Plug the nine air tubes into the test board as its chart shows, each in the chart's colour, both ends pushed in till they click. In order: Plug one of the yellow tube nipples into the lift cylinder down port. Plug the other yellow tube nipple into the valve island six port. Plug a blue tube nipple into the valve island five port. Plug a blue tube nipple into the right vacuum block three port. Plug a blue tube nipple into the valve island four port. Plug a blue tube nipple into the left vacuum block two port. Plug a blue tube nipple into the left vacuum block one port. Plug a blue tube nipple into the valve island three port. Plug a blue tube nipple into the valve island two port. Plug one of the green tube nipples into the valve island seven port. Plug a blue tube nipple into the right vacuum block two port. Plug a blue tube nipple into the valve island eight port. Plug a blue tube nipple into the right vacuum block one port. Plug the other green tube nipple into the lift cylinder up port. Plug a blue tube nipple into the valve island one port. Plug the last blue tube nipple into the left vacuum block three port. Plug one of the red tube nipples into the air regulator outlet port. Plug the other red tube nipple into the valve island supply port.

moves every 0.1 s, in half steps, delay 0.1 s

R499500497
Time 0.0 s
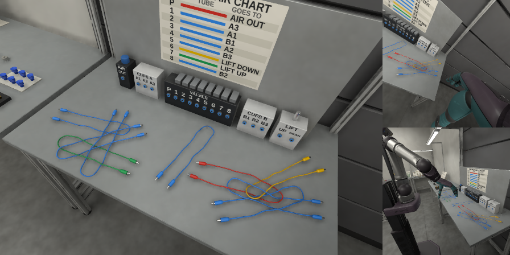C549 R563575244500600500556500583096t515488623i521606624m504606625r487607622l472604602e472484206

Rm500498500
Ri498500500m500481499r500489501l500498501
Ri496500500m500456485r500458494l502476507
R500498500i495500500m502445462r502437467l506446496
Rm502459456r503449447l507439468
Ri498500500m502482469r502477457l505461455
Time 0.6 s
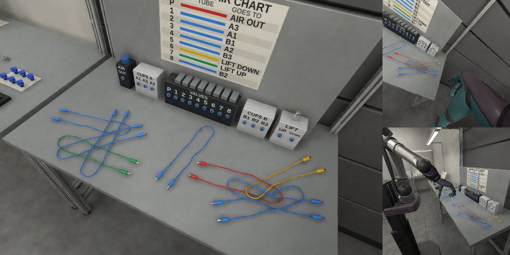C549 R563575244500600500556500583072t515488623i516604624m506545585r490540580l478541587e472484206

Rl501489465
Rm500499494r500500496l500501484
Rt500501500i500499500m500500495r500500495
R499516497t500511501i500489501l501500497
R499538497t500514501i500488501
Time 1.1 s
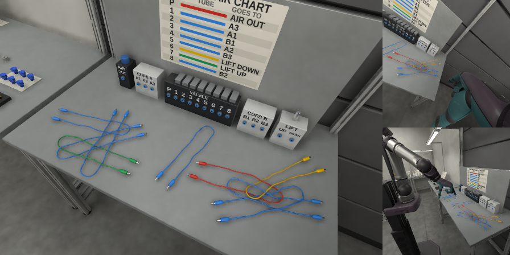C549 R563576244500600500556500583062t515494624i516598625m506544574r490540567l479539561e473484206

R499546497t500514499i499485495
R499534497t500511493i500486488
Rt500513485i500487483
Rt500510485i501490488
R498502499t501511489i501490494
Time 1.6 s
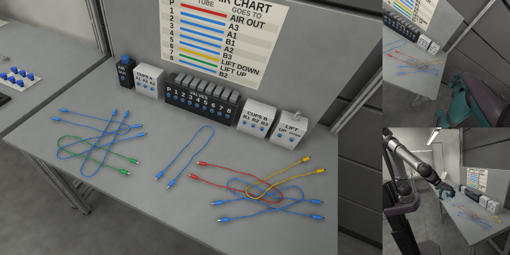C549 R563581244500600500556500583030t516515610i516576608m506544574r490540566l479539560e475485206

Rt501512495i501490499
Ri501495500
Rt501503499i501496500
Rt500499500i500498500
Rt500499500
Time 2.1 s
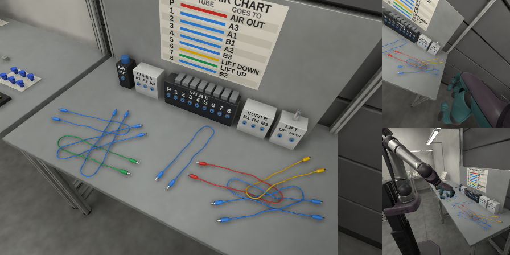C549 R563581244500600500556500583017t517524606i517568608m506544574r490540566l479539560e476485206

Rt500503500
Rt500500499i500498500 B504501501
Rt501503499i501495498m500500499r500501498l500500498 B513504504
Rt501500500i500499500m500500501r500501500l500500499 B525507508
Rt500503500i500498499m500500499r500501499 B537510511
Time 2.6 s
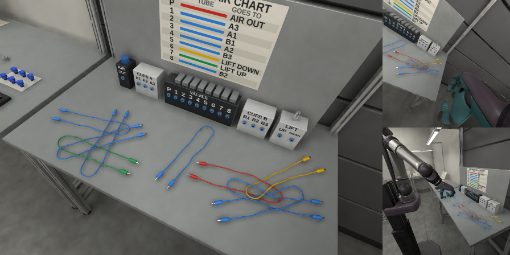C549 R564581251500600500555500584014t517526606i518565607m506543574r490540566l479539559e477485211

Rt500501501i500502501m500500501r500500501l500500501 B547513514
B555516517
B561518519
B565518520
B567519521
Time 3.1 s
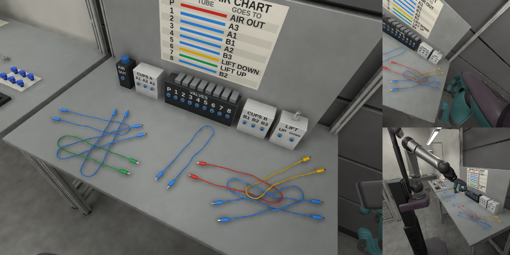C549 R569581288500600500549500587013t517527607i518566608m506543574r490540566l478539560e485485240

B567519521
B565519520
B560517518
B553515516
B545513514
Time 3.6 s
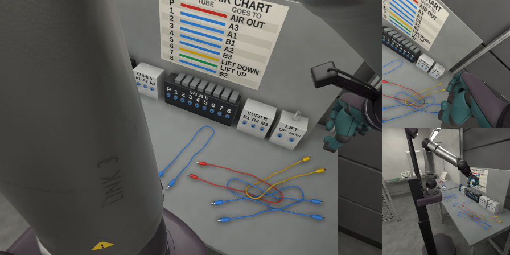C549 R572581324500600500544500590013t517527607i518567608m506543574r490540566l478539560e491485274

B536510511
B525507508
B513503504
R500498494
hold
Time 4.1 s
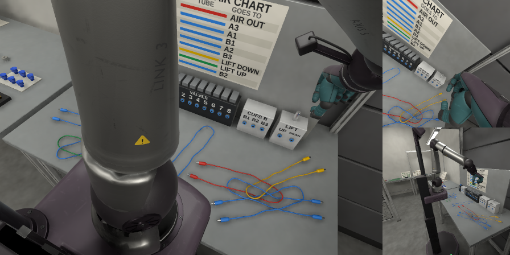C549 R572581338500600500542500591013t517527607i518567608m506543574r490540566l478539560e492485286

hold
hold
hold
hold
hold
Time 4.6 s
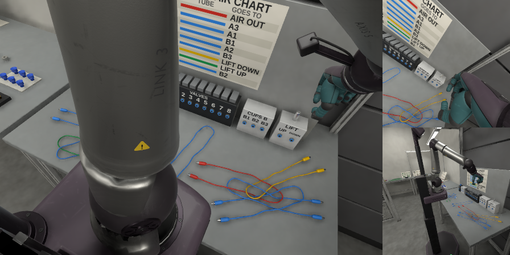C549 R572581337500600500542500591013t517527607i518567608m506543574r490540566l478539560e493485285

hold
R501500498500502500500
R506508502501508503500
R515522506504520506500
R528540511507536511500
R542558514509552516500
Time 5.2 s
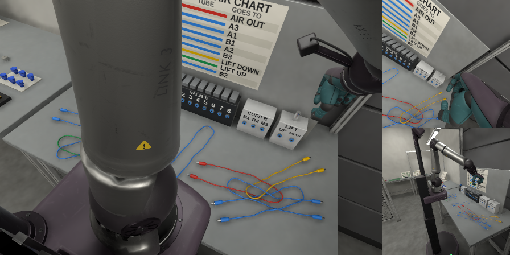C549 R574584338497600501549500587013t517527607i518567608m506543574r490540566l478539560e495485286

R552576515511570521500
R562596512512584524500
R566612508514598525500e595530542
R569628498515608523500e602538547
R567638487516616519500e606548553
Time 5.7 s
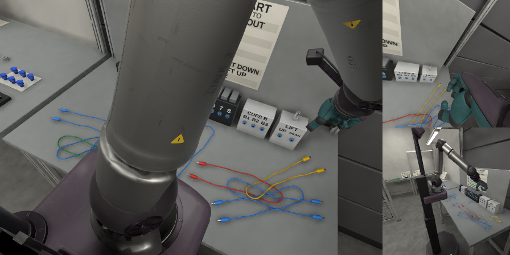C549 R587605341485597517591506542013t517527607i518567608m506543574r490540566l478539560e511489294

R562644472516620515500e606556559
R553644456514620508500e603564562
R542640441510618502500e596570562
R530630432509612493500e587574563
R517616425507602488500e576576560
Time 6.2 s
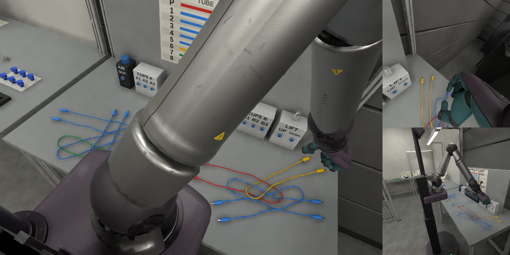C549 R597632333501595532594510466013t517527607i518567608m506543574r490540566l478539560e531501305

R508598422504590482500e564572556
R502580426503576482500e552566549
R497560435501562481500
R496544449499546485500
R494528466498530489500
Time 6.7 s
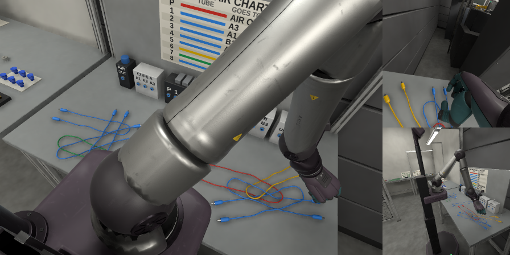C549 R599645321525593528571503430013t517527607i518567608m506543574r490540566l478539560e542514314

R497514480498516493500
hold
hold
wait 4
R496498499
hold
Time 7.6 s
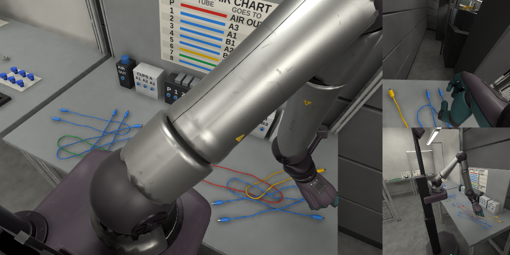C549 R598647318529592525566500425013t517527607i518567608m506543574r490540566l478539560e543516315

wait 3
R506502517
R517508541
R531516571
R541524595
R549530613
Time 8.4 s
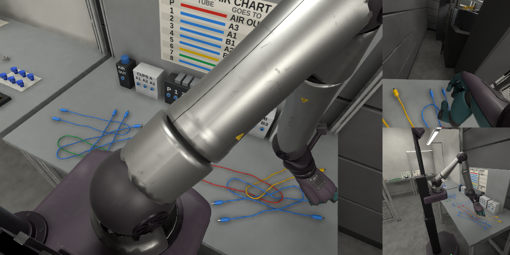C549 R601649325529592525566500425013t517527607i518567608m506543574r490540566l478539560e543519320

R553534620
R554540623
R553548620
R549560613
R543570602503500499500
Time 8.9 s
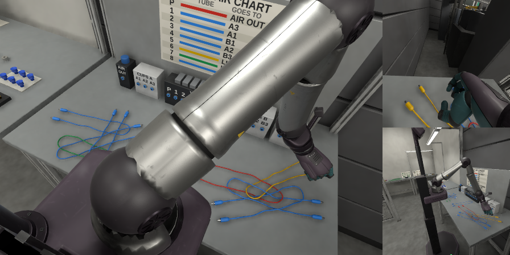C549 R613658351529592525566500425013t517527607i518567608m506543574r490540566l478539560e547533329

R532572578
R524566556
R511546532
R505524515
hold
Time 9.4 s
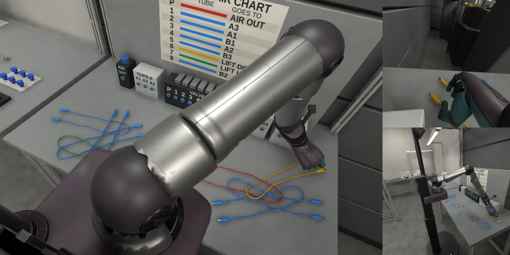C549 R618669362529592526566500425013t517527607i518567608m506543574r490540566l478539560e551548334

hold
hold
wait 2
R507508505502500501500
R515518512503500503500
R521530519505500504500
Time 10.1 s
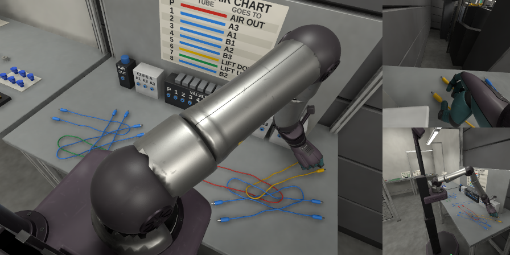C549 R619670363529592527566501425013t517527607i518567608m506543574r490540566l478539560e551550334

R523536519504500506500
R517536513505500504500
R510532508
hold
R500510500
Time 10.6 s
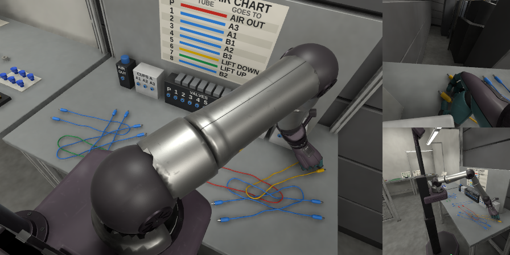C549 R622677366527592529566504425013t517527607i518566607m506543574r490540566l478539560e554557333

Ri499501501
hold
Ri499502501
hold
Rt500505500i500497502
hold
Ri500496501
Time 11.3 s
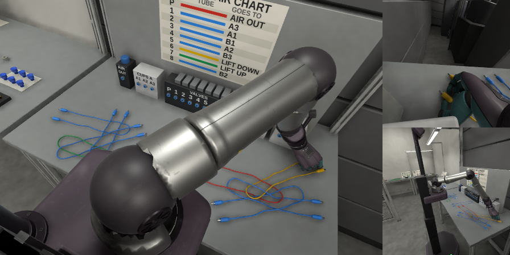C549 R623677366527592529566504425009t517530607i518564607m506543574r490540566l478539560e554557333

Rt500503500i500496501
R493506502i500496501
Ri500496501
Rt500502500i500496501
Rt500500499i500498500
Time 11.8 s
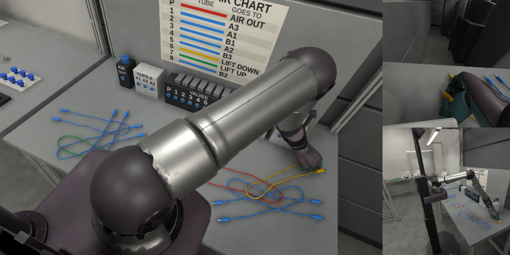C549 R623677366527592529566504425003t518533607i518560607m506543574r490540566l478539560e554557333

Rt501507496i501493497m500500497r500500497l501501498
Rt502513492i503488493
Rt502515492i503487493m500500497r500500497l501500497
Rt502515492i502486493m500500497r500500497l501500497
Rt502514494m500500497r500500497
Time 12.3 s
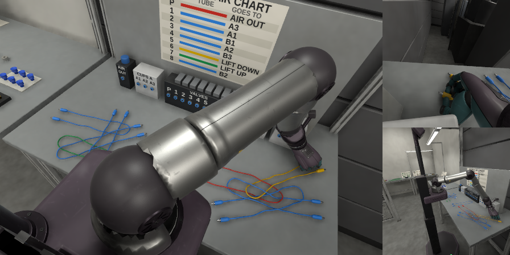C549 R622677366527592529566504425000t517536604i519557606m506543571r490540563l479539557e554557333

Rm500500497r500500497l500500498
Rt503514493m500500497r500500497l500500498
hold
Rm500500497r500501497l500501498
R496502499
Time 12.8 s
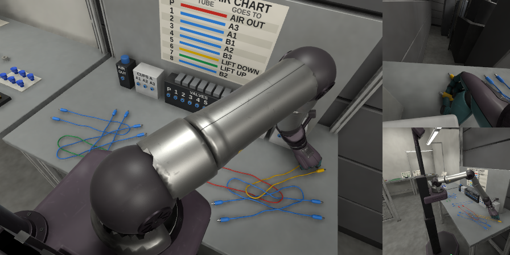C549 R622677366527592529566504425000t517536605i519557606m506543566r490540559l479540553e554557333

R496496499
R494476498m500501498r500501499l500501498
R490452498500496500500
R486422497499482497500t503512494i503488493r500501499
R479406494499468497500t502508496i502492495m500501499r499501499l500501499
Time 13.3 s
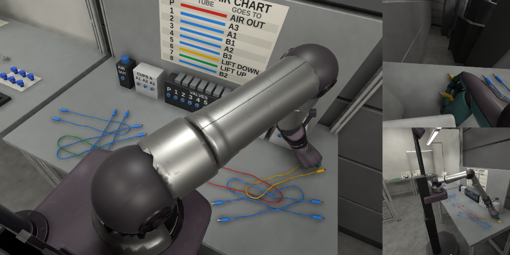C549 R622673366527592529567504426000t517536605i519557607m506544563r490542557l478541551e553551333

R466404487497456497500t502505498i501494497
R453412478497452497500r499501499
R425432465497452497500
R405458458497456497500
R402502476499466497500t501508497i501493496
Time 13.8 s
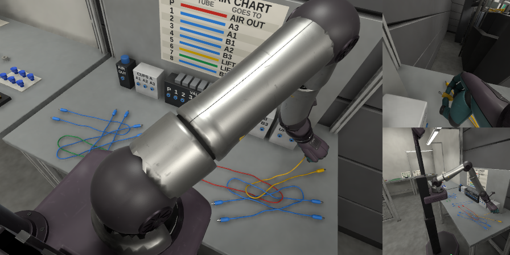C549 R611656362519592535587501450002t518535606i519557607m506545563r489543556l478542550e546531329

R416536502498478499500t501506498i501494497
R450550530500488500500t501508496i501493496
R478542541t501506497i501494497
R496526533
hold
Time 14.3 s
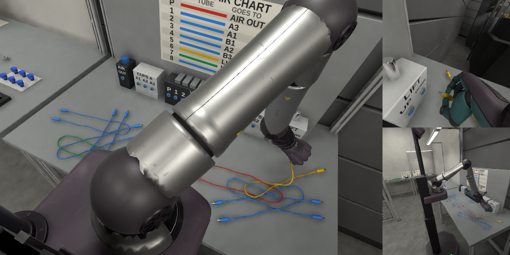C549 R601662365516592536591500459002t518535606i519557607m506545562r489543556l478542550e545534333

hold
hold
hold
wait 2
R500500504500496500500
R504500512498492499500
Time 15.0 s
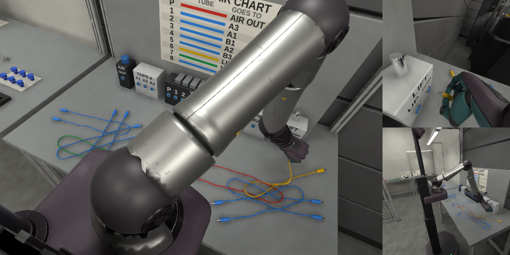C549 R601663367516592536591500459002t518535606i519557607m506545562r489543556l478542550e545535333

R506500517497490501500
R507500520497490501500
R506500517497492501500
R505500515
R502500511e504506501
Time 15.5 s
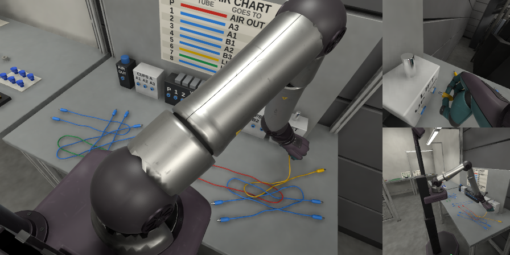C549 R603664370513593535593500464002t518535606i519557607m506545562r489543556l478542550e545536334

R502500511e504506501
R503498514e501506503
R505498515
R504498518
R504498518t502507497i502493496
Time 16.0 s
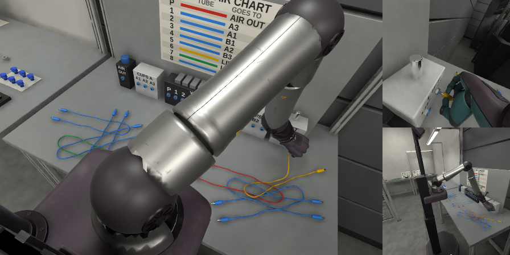C549 R604664373513593535594500465002t517535606i519557607m506545562r489543556l478542550e545537335

R504496523i501493496
R504498523t502509497i501492495
R502498522t503510496i502490494
R500498522t503512495i503489493
R499498519t503513494i503487492
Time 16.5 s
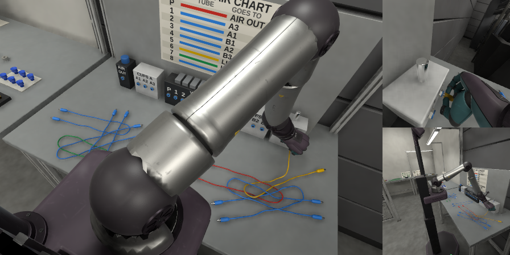C549 R605664375513593535593500464001t518535605i524557607m506545562r489543556l478542550e545538336

Rt504514494i500485490
Rt502515492i497487492
Ri502485491
R498498512
hold
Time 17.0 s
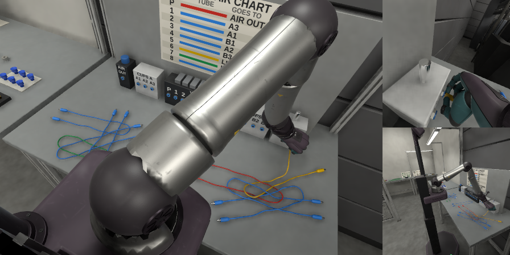C549 R605664376514593535593500464000t516537605i519558607m506545562r489543556l478542550e544538336

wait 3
Rt502513493
hold
hold
R495498507t501507497i501492496
R493498502t501500500i500499500
Rt500498501i500502500
R494500500t500496501i500504500
R495500496502502501500t500493501i499507500m500499503r500499502l500499501
R497498490503506499500t501492501i499508500m500499506r500498506l501498505
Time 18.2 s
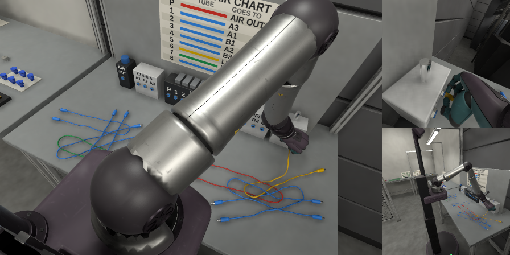C549 R604664376513593535593500464007t516532606i519563607m506545563r489542556l478542550e544538336

R499496485503510499500t501495501i498507501r501498506l500498504
R501496481503510499500i499502500m500500506r501498504l501498505
R499496485503508499500i499499500m500500506r500500504l500500503
Ri500498500r500500504l500500503
Rl500500502
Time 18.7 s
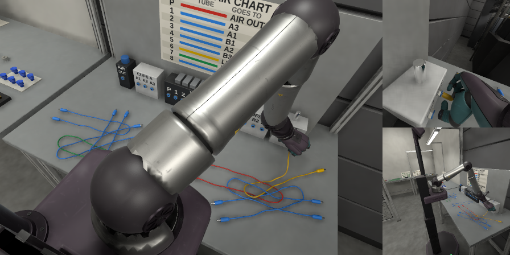C549 R604663374516592536591500460014t517527607i517568607m506544572r490540563l478540557e545537336

Rm500500501r500500502
Rl501500501
Rl501500501
Rt500505500i500495500m500500501
hold
Ri500495500
Ri500495500
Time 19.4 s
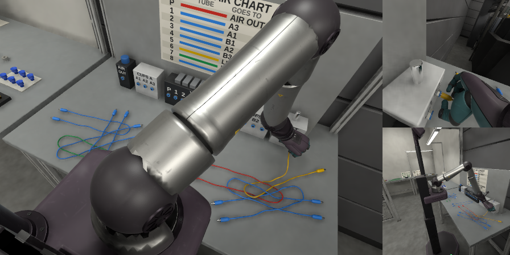C549 R604663374516592536591500459007t517531607i518563608m506544574r490540566l479539559e545537336

Ri501495500
Rt500502500i500495500
Rt500497500i501495500
Ri500495500
Rt501503498i501497498m500500499
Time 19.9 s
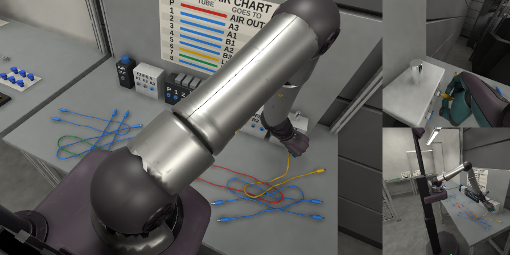C549 R604663374516592536591500459005t517530607i518557609m506544574r490540566l479539559e545537336

Rt501511495i502492494m500500497r500500497l500500498
Rt502517492i503487491
Rt502516492i503486491m500500497r500500497l501500497
Rt502516492i503485490m500500497r500500497
Ri503484490m500500497r500500497l501501498
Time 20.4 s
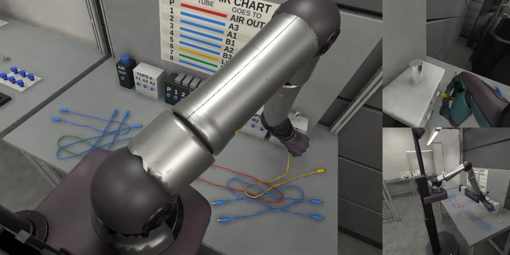C549 R604663374516592536591500459001t517534606i519556608m506544571r490540563l479540556e545537336

Rm500500497r500500497l500500498
Rm500500497r500500497l500500498
hold
Ri503484489m500500497r500501497l500501498
hold
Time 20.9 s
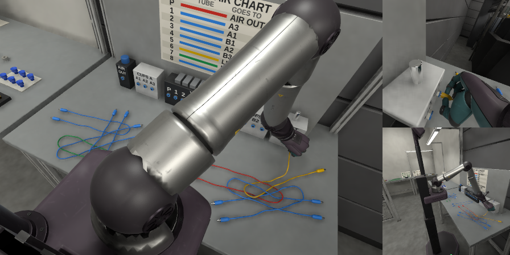C549 R604663374516592536591500459000t518535606i519556608m506544566r490540559l479540553e545537336

hold
R498500499m500501498r499501499l500501499
R499500504
R498500510
R499498515r500501499
R499498519
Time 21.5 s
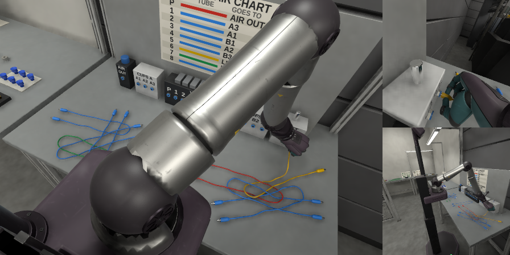C549 R604663374516592536591500459001t517535606i518556608m506545563r490542556l478542551e544538336

R500498522
hold
R498498516
hold
hold
hold
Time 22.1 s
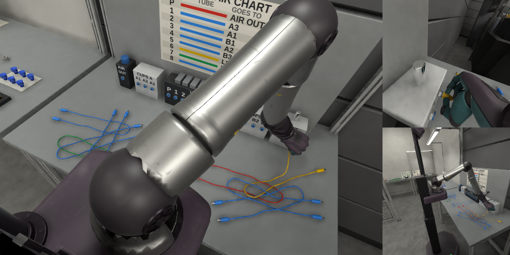C549 R605663375516592536591500458000t516535605i518557608m506545563r490542556l478542551e544538336

R496498511t502508496i502491495
R495498507t501500500i500499500
R494498504t500497501i500502500
R493500502t500495501i499503500
R493500497t499491501i499509499m500499503r500499502l500499501
R493496495t500494500i499509499m500499506r500497503l500498504
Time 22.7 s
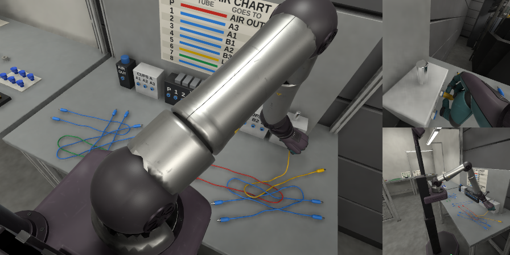C549 R604663376516592536591500459011t516528606i517564608m506544565r490541557l478541552e544538337

R492478486t501497500i499508499r500499506l500499503
R492458476500502500500i500502500m500500506r500499504l501499506
R500438460500514500500i500499500m500500505r500500503
R512432447500528500500i500498500m500500505r500500502l501499504
R533448442500540500500r500500502
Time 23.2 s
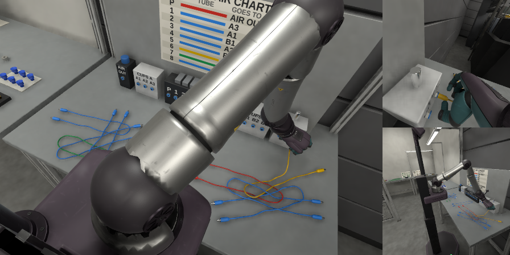C549 R604654370519592535588500452014t517527606i517568608m506544574r490540563l479539559e542531334

R549474444500546500500i500499500r500500502
R561500450500548500500r500500502
R566518456499548502500r500500502
R562530459499550502500
R560540459499550502500
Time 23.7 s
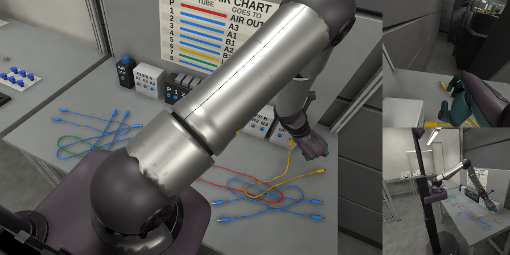C549 R615654361528592528570500429013t517527606i517567608m506544574r490540566l479539559e546534331

R554552458500550500500
R552564460500548500500
R542568462500538500500
R534566468500528500500
R522546476
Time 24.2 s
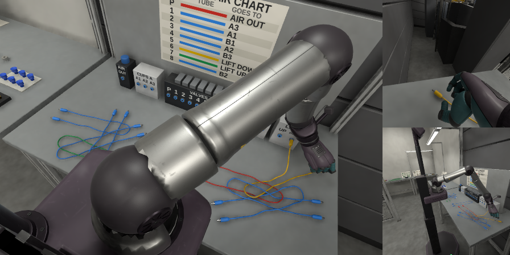C549 R626668353534592518545501411013t517527606i517567608m506544574r490540566l479539559e554549330

hold
hold
hold
hold
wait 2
R507508503
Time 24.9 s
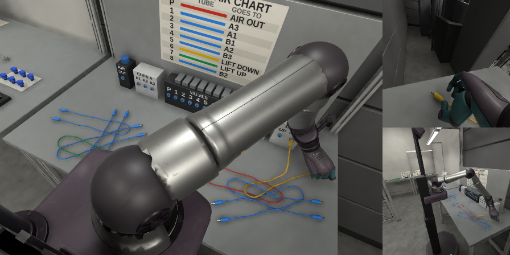C549 R627670352535592517544500410013t517527606i517567608m506544574r490540566l479539559e555553330

R517516506500502500500
R523528507
R523536507
R518536504
R509530504
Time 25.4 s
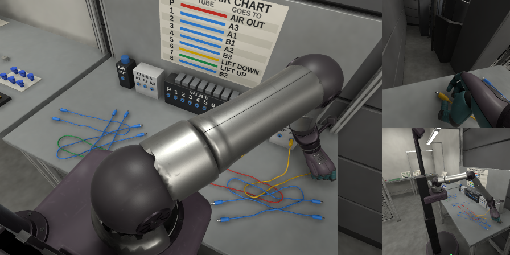C549 R631675353535592517543500410013t517527606i517567608m506544574r490540566l479539559e557561330

R502520501
hold
hold
hold
Rt500504501i500496501
hold
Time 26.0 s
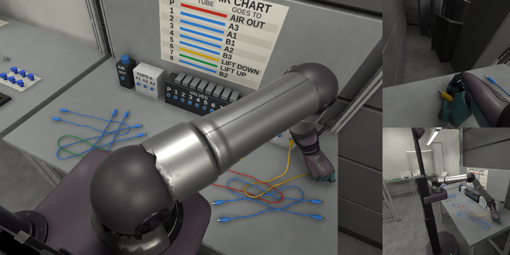C549 R632677353535592517543500410011t518529606i517565608m506544574r490540566l479539559e557563330

Ri500495500
Rt500503500i501495500
Ri501495500
Ri501495500
Rt499502500i500496500
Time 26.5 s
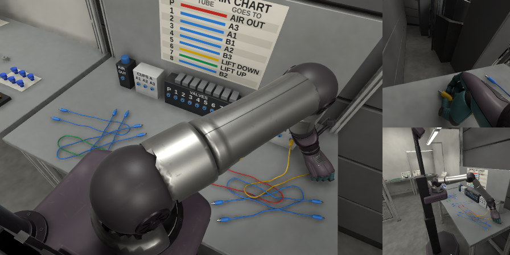C549 R632677353535592517543500410004t518532606i519559607m506544574r490540566l479539559e557563330

Rt499503500i500498500
Rt500505498i501496498m500500499r500501499l500500499
Rt501510495i502490495m500500497r500500497l500500498
Rt502515492i503486491l501500497
Rt501514493m500500497r500500497
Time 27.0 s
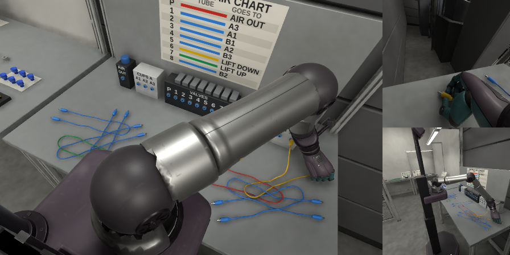C549 R632677353535592517543500410000t518535605i519557606m506544572r490540564l479539558e557563330

Rt502515493i503485492m500500497r500500497l501501497
Rm500500497r500500497
Rm500500497r500500497l500500498
Rm500500497r500500497l500500498
hold
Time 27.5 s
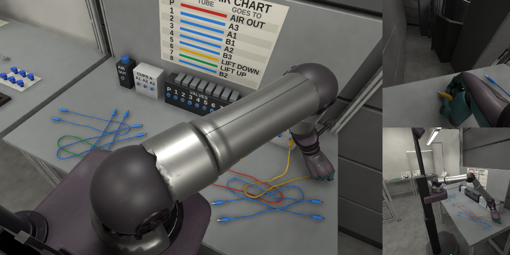C549 R632677353535592517543500410000t518535605i519556607m507544566r490540559l479540553e557563330

R496500499m500500497r500501498l500501498
R496494499
R493474502
R486448503m500501498r499501499l500501499
R473416509t501511494i502489493
R453398517t501506497i502493496m500501498r500501498l500501499
